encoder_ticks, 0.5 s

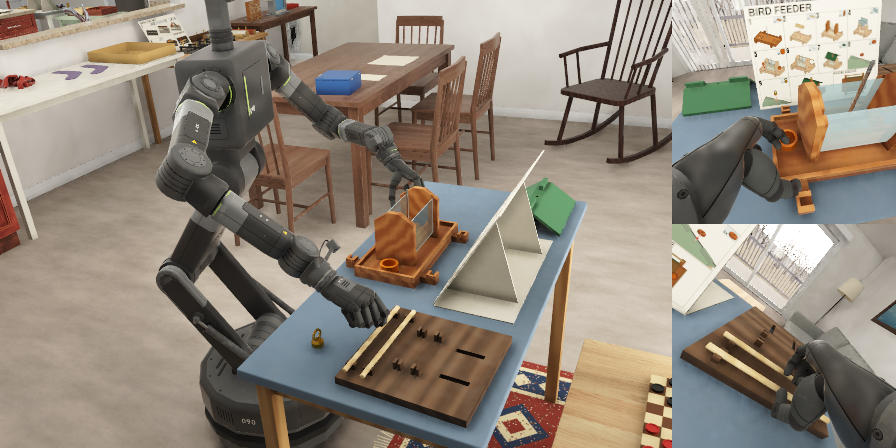R joints 52 73 -90 77 -9 -17 109, 492 -566 50, 29 -8 -95, 91 -28 31, 10, tips 17 29 106, 18 65 108, 6 43 75, -10 40 66, -21 39 60. L joints 33 27 -52 96 33 -49 57, 486 16 78, -5 -52 -85, -100 9 0, 55, tips 15 -12 125, 24 -81 126, 6 -82 125, -10 -40 66, -21 -39 60. Torso joints 364. Base. Camera 740 -1654 860, -24 86 -44, 97 23 -8
2636,2884,1021,2923,1950,1852,3289,10,17,29,106,18,65,108,6,43,75,-10,40,66,-21,39,60,2418,2357,1459,3140,2429,1486,2694,55,15,-12,125,24,-81,126,6,-82,125,-10,-40,66,-21,-39,60,364,0,0,2048

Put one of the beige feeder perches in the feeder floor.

2606,2866,1044,2897,1914,1856,3314,11,17,29,107,18,65,108,6,43,75,-10,40,66,-21,39,60,2419,2356,1459,3140,2429,1486,2693,55,15,-12,125,24,-82,126,6,-82,125,-10,-40,65,-21,-39,60,364,0,0,2048
